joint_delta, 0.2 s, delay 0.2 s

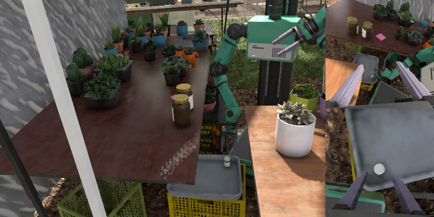R joints 7 29 -75 66 -11 -34 -97, 329 -150 376, 35 3 -94, 6 -100 0, 60. L joints 38 61 -5 124 -66 83 2, 332 82 1026, 20 -78 -59, -83 -46 32, 80. Torso joints 608. Camera 1686 333 1443, -73 -50 -47, -52 85 -10

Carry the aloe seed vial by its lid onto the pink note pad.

R531399500302474593521500
